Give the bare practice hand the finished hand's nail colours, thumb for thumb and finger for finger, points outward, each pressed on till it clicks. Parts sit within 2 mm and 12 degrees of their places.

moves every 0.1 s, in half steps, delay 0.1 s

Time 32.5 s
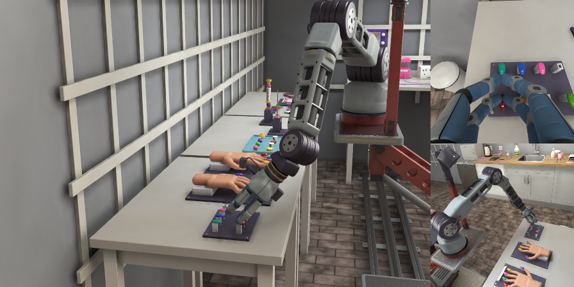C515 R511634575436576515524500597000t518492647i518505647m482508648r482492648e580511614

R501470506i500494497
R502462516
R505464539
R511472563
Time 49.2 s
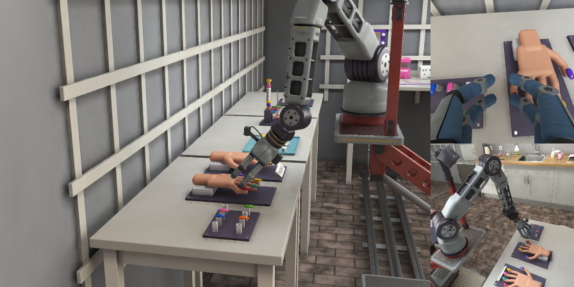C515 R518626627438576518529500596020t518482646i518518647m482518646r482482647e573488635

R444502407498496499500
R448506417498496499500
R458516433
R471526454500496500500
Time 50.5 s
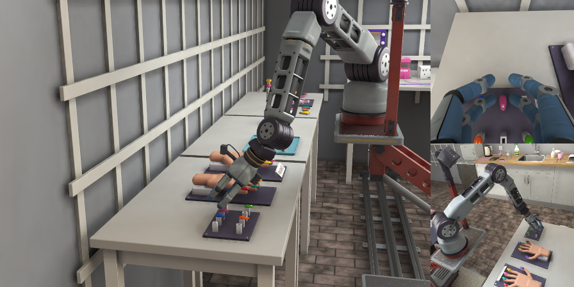C515 R500632599438577515524500597020t518482646i518518647m482518646r482482647e570502627

R502514501t500501500i500499500m500499500r500501500
R500514500t500502500i500499500m500499500r500501500
R500510500t500509497i500489496m500488496r500511496
R500506500t500500501i500502501m500501501r500498501
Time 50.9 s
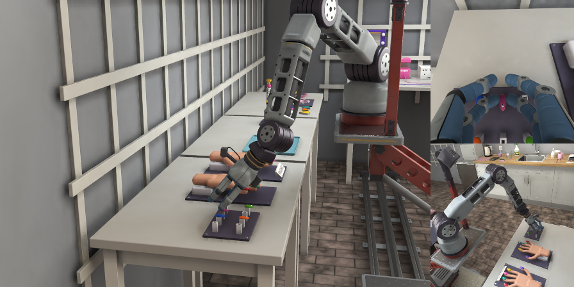C515 R500634599438577515524500597013t518485646i518513646m482514646r482487646e569504626

Rt500498501
R500502500r500493503
hold
Rr500499500
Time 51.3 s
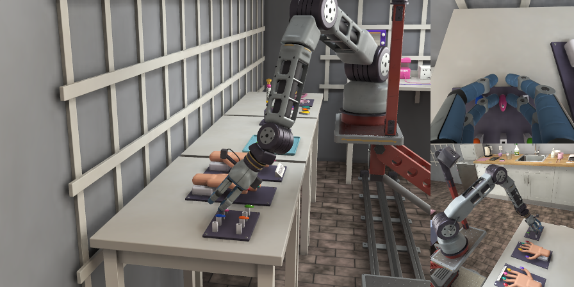C515 R500635599438577515524500597012t518486646i518514646m482514646r482486646e569505626

Rt500502500i500498500m500499500r500502500
Rt500505500i500495500m500495500r500506500
Rr500505500
Rt500505500i500495500m500495500r500506500
Rt500505500i500495500m500495500r500506500
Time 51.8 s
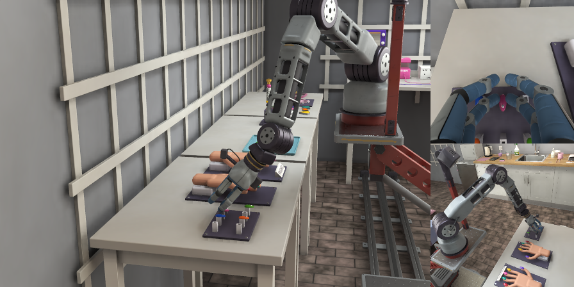C515 R500635599438577515524500597006t518489647i518511647m482512647r482489647e569505626

Rt500505500i500495500m500499500r500501500
Rt500501500i500499500m500498500r500503499
R500502500t500503498i500495497m500493497r500508496
Rt500504497i500492496m500490496r500511495
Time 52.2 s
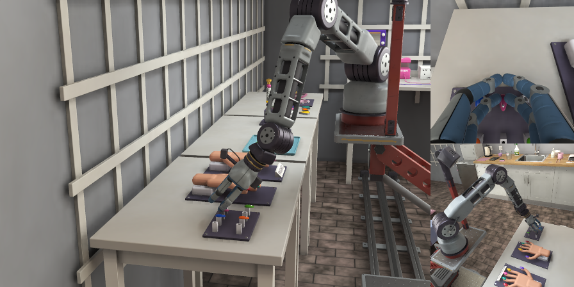C515 R500635599438577515524500597000t518494647i518508647m482511647r482491647e569505626

hold
Rt500503499i500496499m500494498r500507498
R500500500r500506498
R500498500
R500492500i500496498
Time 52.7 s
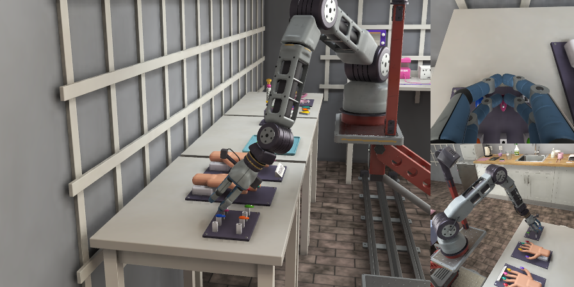C515 R500635599438577515524500597000t518494646i518507646m482509647r482493647e569505626

R500486500
R502478501
R504472505t500502499
R508464510
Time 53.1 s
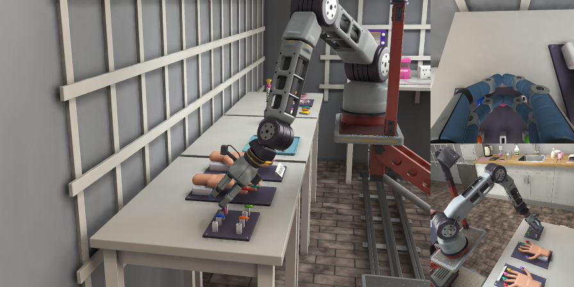C515 R500632599438577515524500597000t518494646i518507646m482507646r482494646e570503626

R519464529
R534468550
R550480570
R557492580
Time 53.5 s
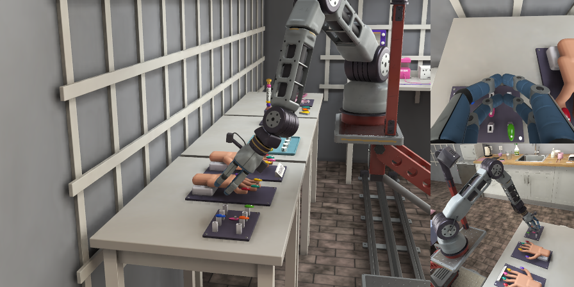C515 R506625607438577515524500597000t518494646i518507646m482507646r482494646e572494630

R558500585501500498500
R558500585
R560500583
R560500583
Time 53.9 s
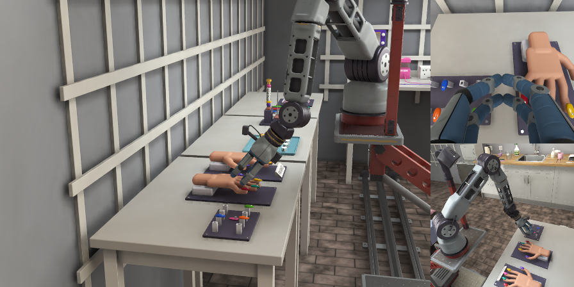C515 R518624624438577515523500597000t518494646i518507646m482507646r482494646e575486635

R556502581
R552504576
R542508562
R534512547
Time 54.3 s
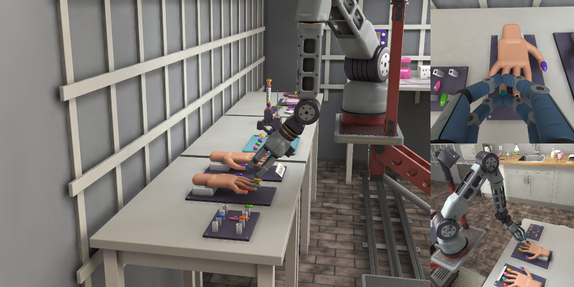C515 R530625641438577515523500597000t518494646i518507646m482507646r482494646e575483639

R520516528
R510514514
R504510505
R502504501
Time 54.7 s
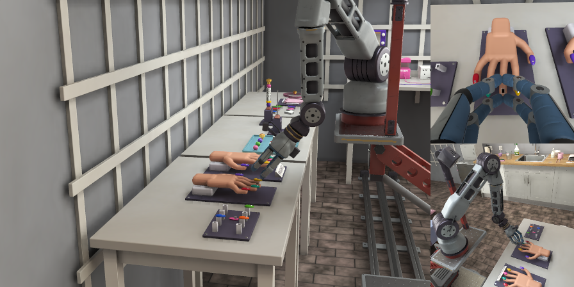C515 R533628646438577515523500597000t518494646i518507646m482507646r482494646e574484638

hold
hold
R494496491499502497500t500501499i500498499m500497499r500503499
R487494477499502494500t500496500i500503500m500502500r500497500
R477494458497502491500t500491500i500509500m500508500r500491500
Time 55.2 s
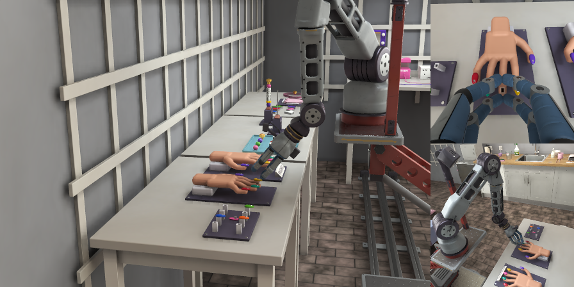C515 R533628645439577515524500597000t518494646i518507646m482507646r482494646e574485638

R471498447496500488500t500490500i500511500m500509500r500489500
R460498430497500483500i500508501
R454500418496502481500
R450500409495502479500
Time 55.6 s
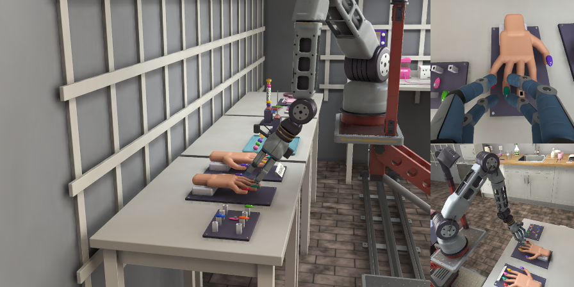C515 R527627635446583514525499597017t518484646i518516646m482515646r482485646e574483640

R450502409495500479500
R451502412495500479500t500500501
R453502415493500481500
R455506417493500481500
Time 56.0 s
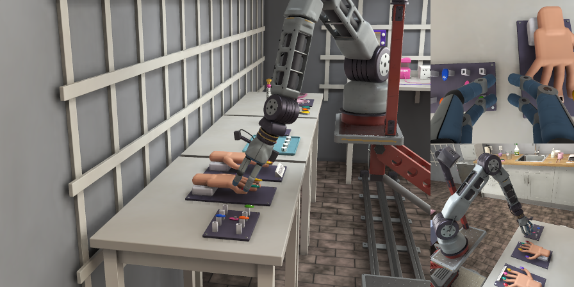C515 R517628616459590512526499597019t518483646i518517647m482517646r482483646e572486638

R459514422493500481500
R469526438495502482500
R481534461496502488500
R489534481498500492500
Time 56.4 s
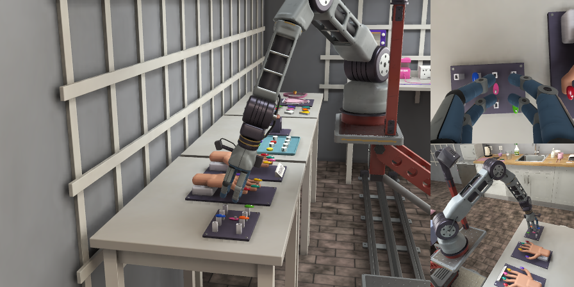C515 R509630600471595508527500596019t518483647i518517647m482517646r482483646e567495635

R494524494498500496500
R498512499
R500504500498500499500
hold
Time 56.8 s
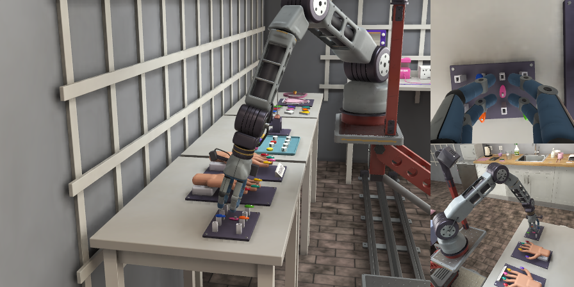C515 R507636597475596507527500596019t518483647i518517647m482517646r482483646e564500633

hold
R502508501
R501516503
R501522503
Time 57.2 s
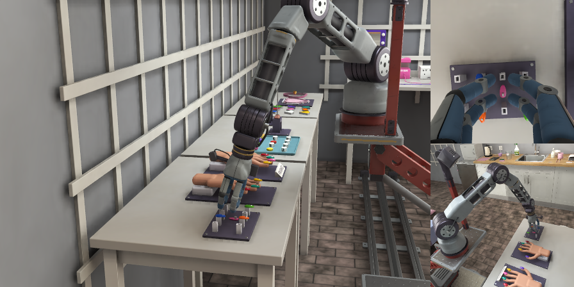C515 R508636597475597507527500596019t518483647i518517647m482517646r482483646e564500633

R502522501
R500522500
R500520500
R500516500
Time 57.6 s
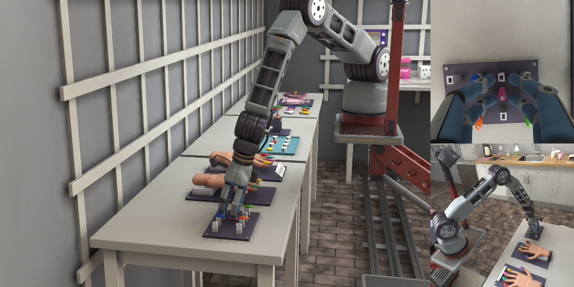C515 R508641597475597507527500596019t518483647i518517647m482517646r482483646e563504632

R500510500
R500506500
R500504500
hold
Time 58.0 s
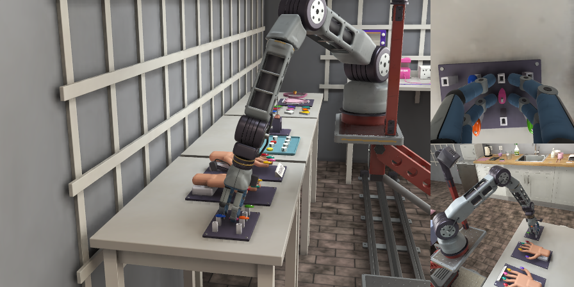C515 R508643598475597507527500596019t518483647i518517647m482517646r482483646e562505632

hold
Rt500504500i500496500m500497500r500503500
Rt500506500i500495500m500495500r500504500
Rt500506500i500495500r500504500
Rt500506499i500494499m500496500r500504500
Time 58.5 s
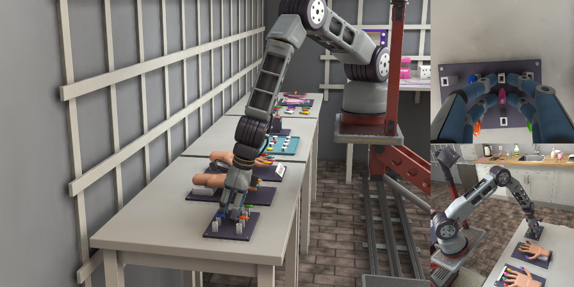C515 R508643597475597507527500596011t518487647i518514647m482514646r482485646e562506632

Rt500501499i500495499m500496500r500504500
Ri500499500m500496500r500504500
Rt500503499i500497499m500498500r500502500
Rt500508497i500492496m500494497r500506497
Rt500509497i500491496m500493497r500507497
Ri500490496m500492497r500508497
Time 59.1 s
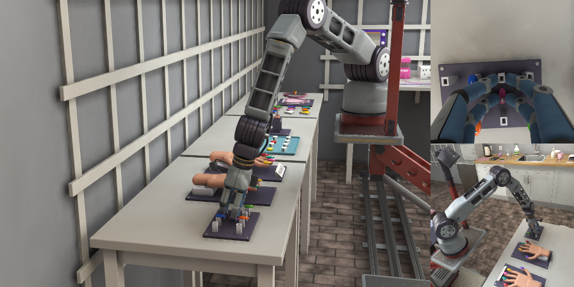C515 R508643597475597507527500596007t518489647i518511646m482511646r482488646e562505632

Rt500509497i500489496m500492497r500508497
Rt500509496i500488495m500490496r500509496
Rt500510495i500487494m500489495r500510495
hold
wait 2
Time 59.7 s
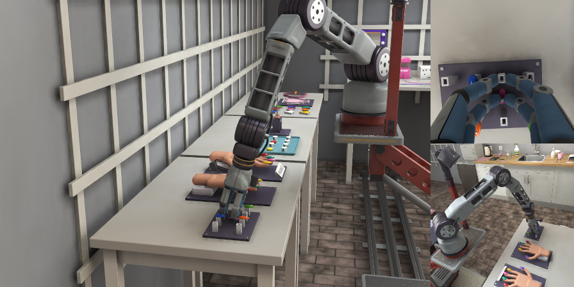C515 R508643597475597507527500596006t518489646i518511646m482509645r482490645e562506632

R500498500
R500496500
R500494500t500510496i500487494m500492497r500509497
R500492500
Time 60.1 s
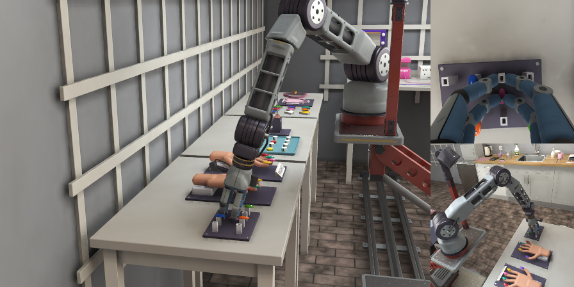C515 R508643597475597507527500596006t518489646i518511646m482508645r482490645e562505632

R500492500
R500492500
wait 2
R500490500
R500488500
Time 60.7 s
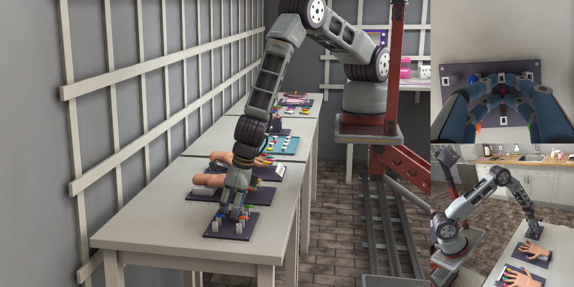C515 R508643597476597507527500596006t518489647i518510646m482509645r482491645e562505632

R500488500
R500486500
R500484500t500512495i500487494r500507497
R500484500
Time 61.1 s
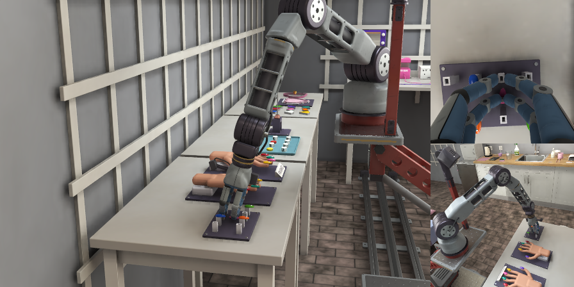C515 R508642598476597507527500596006t518488647i518510646m482509645r482491645e562504632

R500486500
R502488501
R503494499t500504498i500491496m500490496r500509496
R502496501
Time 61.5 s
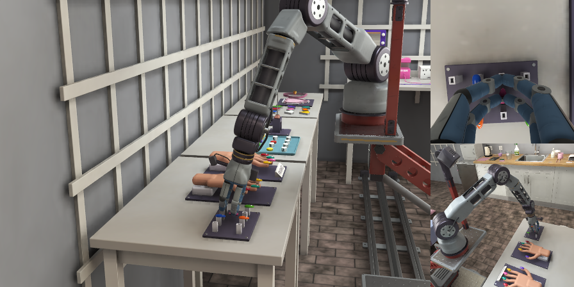C515 R507639598475597507527500596000t518495645i518506644m482509645r482491645e563502633

R500494500
R500494500
hold
hold
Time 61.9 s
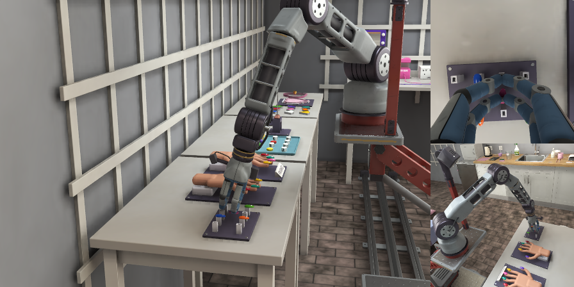C515 R508638597475597507527500596000t518494645i518506644m482509645r482491645e563501633

R497492505500498500500t500499500i500500501m500499499r500501499
R494482513500496500500
R485480529500494500500r500501500
R479488542500494500500t500502499i500497498m500497499r500503499
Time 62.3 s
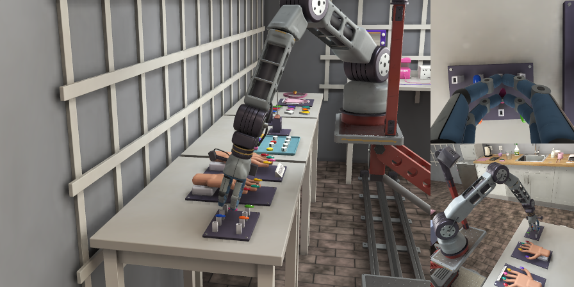C515 R507635599475597506525500597000t518493645i518507645m482509645r482491645e563500634

R476496546500494500500t500506498i500492496m500492497r500508497
R478502543500494500500t500507497i500491495m500490496r500509496
R484508530500492500500t501500500i500501500m500499500r500501500
R492508516t500499500i500501500
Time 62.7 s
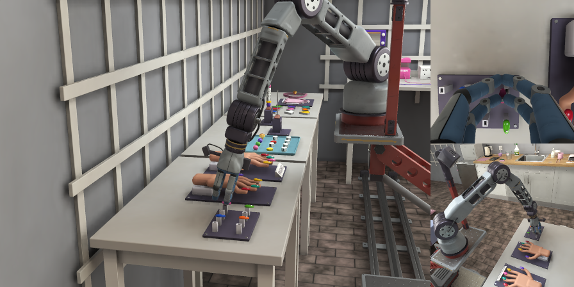C515 R502635608475597505521500598000t518494645i518506644m482509645r482491645e560497640

R497506505500496500500i500499500
Rt500502499i500497499m500497498r500503498
R500500500t500506498i500492497m500492497r500508497
Rt500507497i500491496m500490496r500509496
Rt500502499i500496498m500495498r500504498
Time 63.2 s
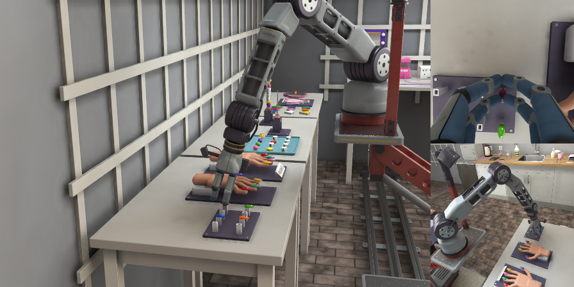C515 R502636610475597504518500598000t518494645i518506645m482509645r482491645e559497641

R502502501t500499500i500501500m500499499r500501499
Ri500500501
R502504501i500499500
R500504500t500502499i500497499m500497499r500503499
Rt500506498i500492496m500492497r500508497
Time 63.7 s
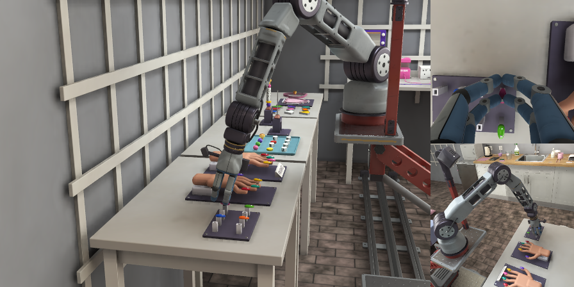C515 R502636610475597504518500598000t518492645i518507645m482509645r482490645e559498641

Rt500507497i500491495m500490496r500510496
Rt500503499i500496498m500494498r500505498
Rt500499500i500501500m500499500r500501500
hold
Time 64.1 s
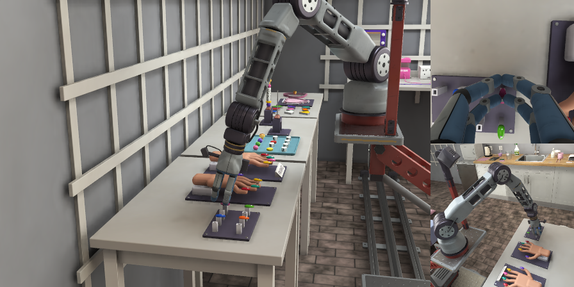C515 R502636610475597504518500598000t518494645i518506644m482509645r482491645e559498641

hold
R500500500t500501500i500499500
Rt500498500i500502500m500501500r500499500
Rt500493501i500507501m500506501r500495501
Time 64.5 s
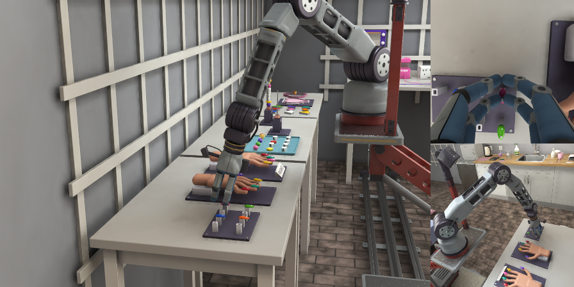C515 R502636610475597504518500598000t518492645i518507645m482509645r482490645e559498641

Rt500490501i500510501m500509501r500492501
Rm500508501
Ri500505501
hold
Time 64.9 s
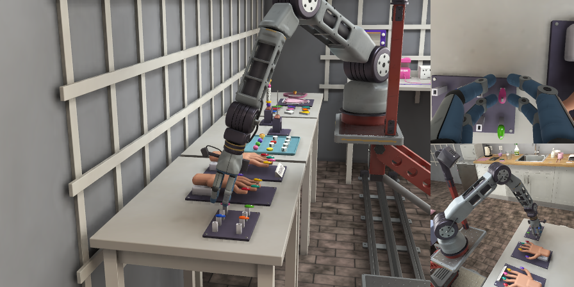C515 R502636610475597504518500598016t518483646i518515646m482516646r482484646e559498641

hold
R502496501503500507500i500501500r500499500
R502492501504502515500
R504492501504502522500
R506494499504502527500
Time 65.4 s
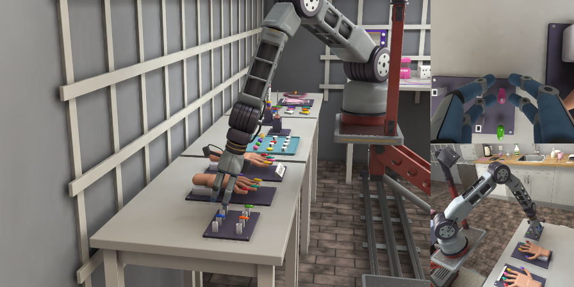C515 R502636610472596506518500598020t518482646i518518646m482518646r482482646e560497640

R508494498506504531500
R507494497508504534500
R507496497507504536500
R507498497507502536500
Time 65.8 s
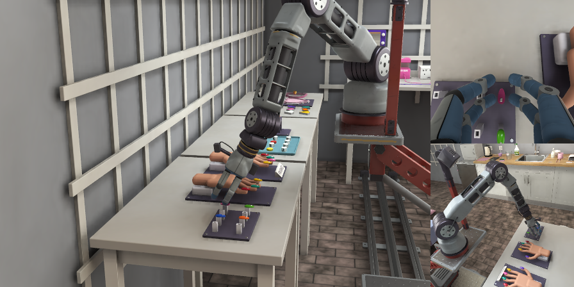C515 R503634610451586511521499598020t518482646i518518646m482518646r482482646e565497635

R507500497507502536500
R505502496507504536500
R507502497507504536500
R508504498510504536500
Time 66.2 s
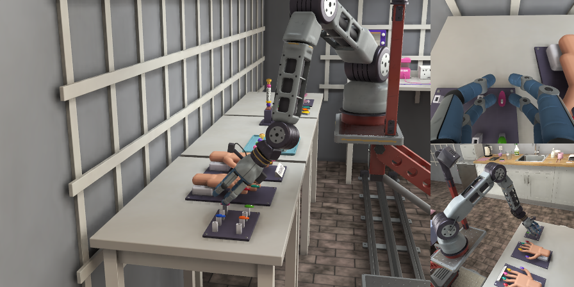C515 R503633610431571516523500597020t518482646i518518646m482518646r482482646e570502627

R508504498510504536500
R507504497508504534500
R507504497508502532500
R505504496507502526500
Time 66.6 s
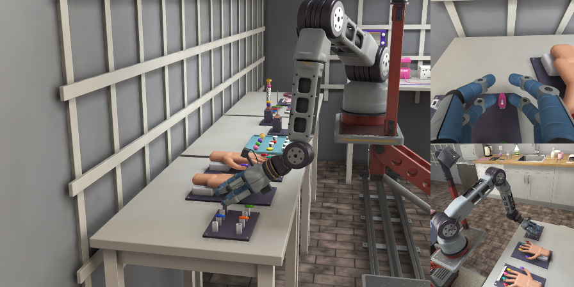C515 R505633609416550522526500597020t518482646i518518646m482518646r482482646e573512618

R504504498505502521500
R503502499504502515500
R503502499502500508500
hold
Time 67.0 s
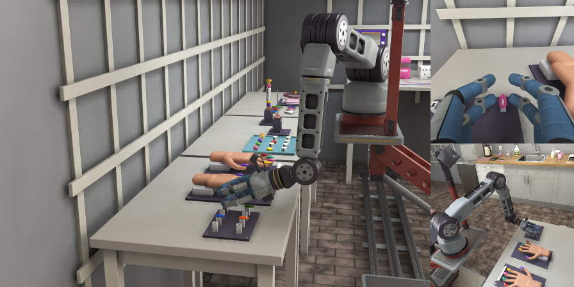C515 R505634609410535525527500596020t518482646i518518646m482518646r482482646e575520614

hold
hold
R499502502
R498504499
R500508500
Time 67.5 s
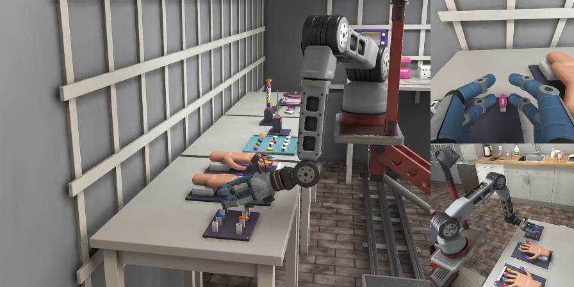C515 R505634609409534525527500596020t518482646i518518646m482518646r482482646e575521613

R500508500
R500506500
R500504500
hold
